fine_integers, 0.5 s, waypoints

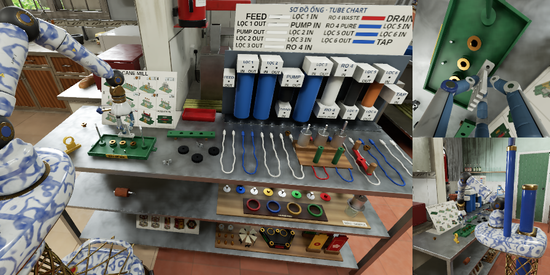R 485 -122 70, -9 1 -100, 100 1 -9, 5, tips 0 -12 147, 7 7 145, -6 7 145. Base. Camera -310 -605 649, 80 9 -59, 11 -99 0
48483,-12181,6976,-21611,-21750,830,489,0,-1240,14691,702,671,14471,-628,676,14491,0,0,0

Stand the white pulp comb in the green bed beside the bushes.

48451,-12143,6089,-21662,-21710,1004,0,0,-107,14109,-31,-22,13980,114,-20,14005,13,0,0
